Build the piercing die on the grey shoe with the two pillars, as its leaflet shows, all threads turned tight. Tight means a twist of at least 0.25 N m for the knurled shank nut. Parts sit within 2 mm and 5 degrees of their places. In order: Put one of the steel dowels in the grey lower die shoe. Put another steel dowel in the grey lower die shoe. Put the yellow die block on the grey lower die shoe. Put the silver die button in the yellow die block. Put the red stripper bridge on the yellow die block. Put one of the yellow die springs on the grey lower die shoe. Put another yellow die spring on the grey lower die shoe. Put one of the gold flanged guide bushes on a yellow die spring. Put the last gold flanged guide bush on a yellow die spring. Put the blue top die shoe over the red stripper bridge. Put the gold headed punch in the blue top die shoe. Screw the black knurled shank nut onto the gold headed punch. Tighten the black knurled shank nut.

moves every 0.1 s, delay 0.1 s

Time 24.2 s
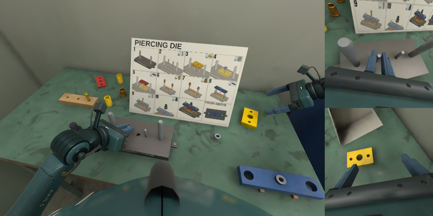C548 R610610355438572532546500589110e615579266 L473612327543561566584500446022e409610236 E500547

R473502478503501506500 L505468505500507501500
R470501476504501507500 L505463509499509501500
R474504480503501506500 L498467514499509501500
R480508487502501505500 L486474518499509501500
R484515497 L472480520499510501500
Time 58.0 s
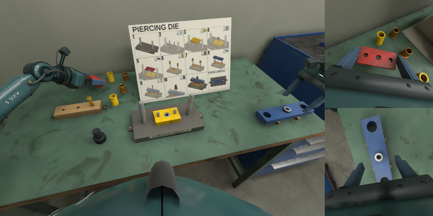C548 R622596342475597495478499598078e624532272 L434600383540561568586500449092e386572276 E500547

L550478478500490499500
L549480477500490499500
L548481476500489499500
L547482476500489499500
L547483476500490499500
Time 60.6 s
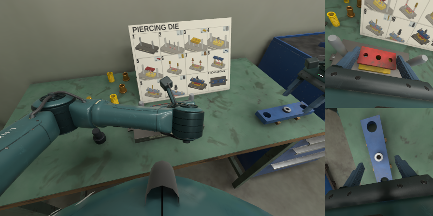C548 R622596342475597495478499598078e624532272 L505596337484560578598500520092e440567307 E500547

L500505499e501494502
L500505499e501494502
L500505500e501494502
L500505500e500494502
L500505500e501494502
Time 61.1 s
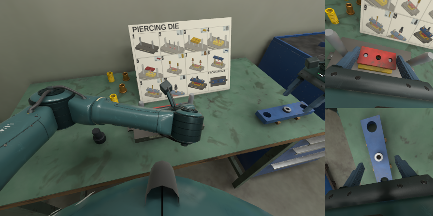C548 R622596342475597495478499598078e624532272 L505599337484560578598500520092e440564308 E500547

L500505499e500494502
L500505499e502496501
L500505500e502495501
L500503500e502496501
Le501498501
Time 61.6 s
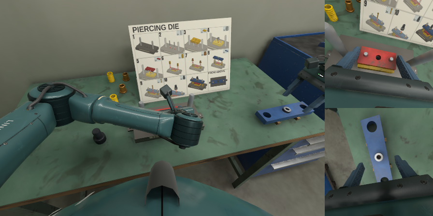C548 R622597342475597495478499598078e624532272 L505602337484560578598500520092e440563308 E500547

hold
hold
L500500500500500500513e500496501
L500498500e501492502
L500488500e502483504
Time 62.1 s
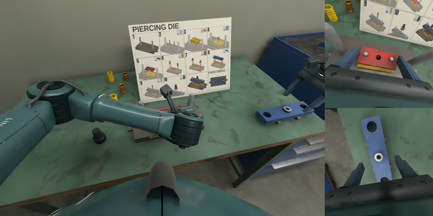C548 R622596343475597495478499598078e624532272 L505601337484560578598500520105e441560309 E500547

L500476501500500500460e502472506
L500463503500501500460e499455508
L498457506500502500460e496444506
L492458510500502500460e490442501
L486467513499503499500e482450496
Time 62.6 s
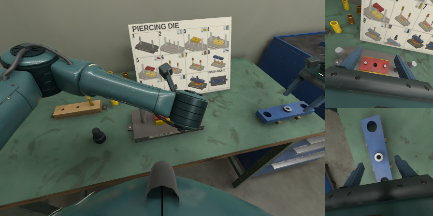C548 R622596343475597495478499598078e623532272 L504583339486560579598500518074e439537312 E500547

L475479516499503499500e470463493
L466488518499503500500e460479491
L457499518499503500500e452493488
L452506517e448501485
L449511514500502500500e447504481
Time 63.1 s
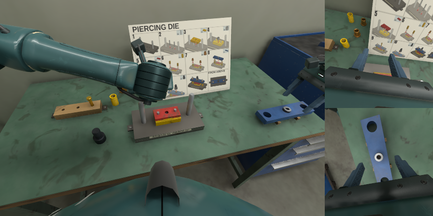C548 R622596342475597495478499598078e624532272 L486578348490561578599500513052e418527306 E500547

L449515512
R500500500 L451518510499501500500
L451520509499501500500
L455521508e462510474
L461523507500501500500e470508477
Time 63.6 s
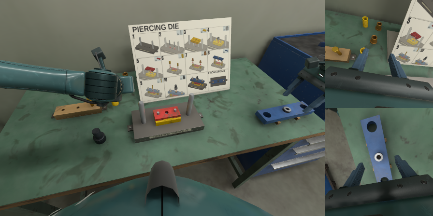C548 R622596343475597495478499598078e624532272 L460588354492562578599500510052e394532294 E500547

L474521507500501500500
L485518506
L493511503
hold
hold
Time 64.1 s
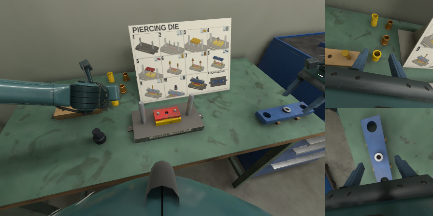C548 R622597343475597495478499598078e624532272 L452596356493562578600500509052e389536290 E500547

hold
L500510506
L499520512
L498526513
L499524512501501500500
L499521509
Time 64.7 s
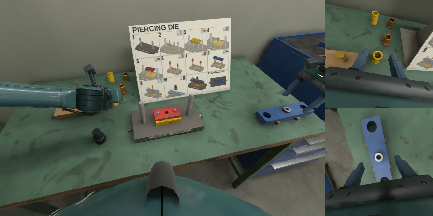C548 R622597343475597495478499598078e624532272 L452604361493562578600500510052e391541292 E500547

L499517506e506505505
L500509503e505501504
Le501500501
hold
hold
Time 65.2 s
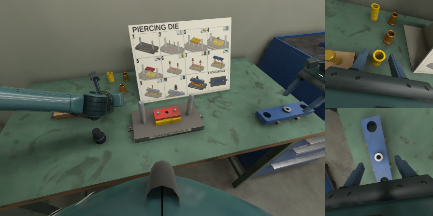C548 R622596343475597495478499598078e624532272 L452609363493561579600500509052e393542293 E500547

L500500500500500500460
L500500500500500500460
L500500500500500500460
L500500500500500500462
hold
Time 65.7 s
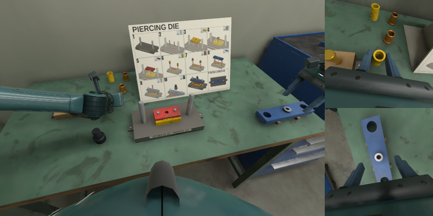C548 R622596343475597495478499598078e624532272 L452609363493561579600500509028e393542293 E500547

hold
L500498500
L502488500
L506475500
L516465499
L527460498500501500500e511479509
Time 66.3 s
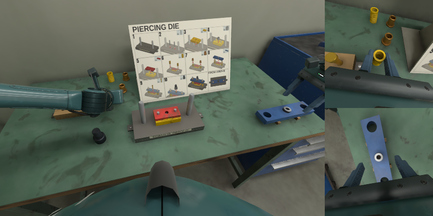C548 R622596343475597495478499598078e624532272 L453602363493561579600499509027e393539294 E500547

L537462495e520478515
L544467493500501500500e528483519
L550472491500501500500e534485521
L551476490500501500500e540487521
L552479488500501500500e541488519
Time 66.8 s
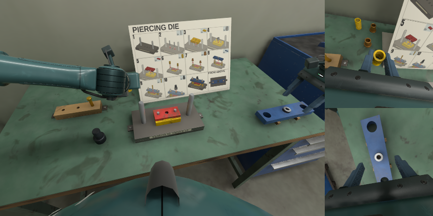C548 R622597343475597495478499598078e624532272 L472586360495561579600499507027e404531301 E500547

L552482487
L552484486500501500500
L553486484500502500500
L553488482e549494509
L552490481500501500500e549495506
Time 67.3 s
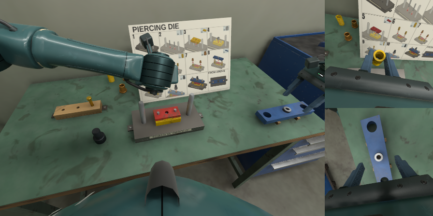C548 R622596343475597495478499598078e624532272 L502576351496562579600500505027e433526310 E500547

L551492481500501500500e550495502
L546496482499502500500
L535499486
L523503490
L511504495
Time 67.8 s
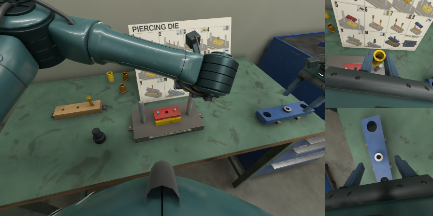C548 R622596343475597495478499598078e623532272 L525573342498562578600500503027e453525310 E500547

hold
hold
hold
L500500500
L500501500
L500504500501500500500
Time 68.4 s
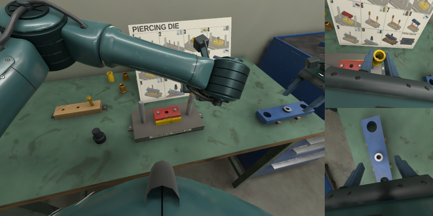C548 R622596343475597495478499598078e624532272 L526574341498562578600500503027e454526310 E500547

L499508501
L500510501501500500500
L500511500
L500515500
L500520500
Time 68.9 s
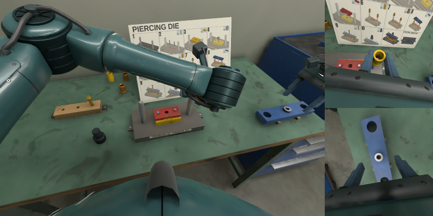C548 R622596343475597495478499598078e624532272 L526579341498561579600500503027e455529310 E500547

L500527500
L500532500
L500534500
L500531500
L500525500
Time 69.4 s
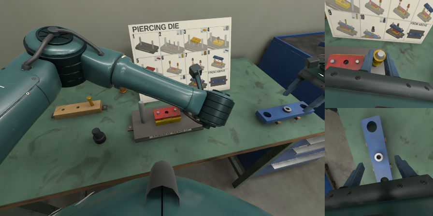C548 R622596343475597495478499598078e624532272 L526594341498561579600500503027e457538310 E500547

L500519500
L499514500
L500510500
hold
hold
